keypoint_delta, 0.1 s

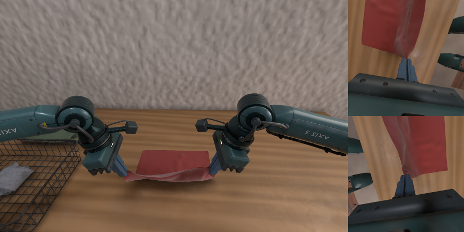R 113 371 274, -24 97 5, 0 -6 100, 2. L -147 375 269, 25 97 4, 0 4 -100, 2. Base. Head 0 34. Camera 1312, 0 56 83, 100 0 0

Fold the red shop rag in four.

R503497520499500497499502488 L501497522501500486501501495 B500500500
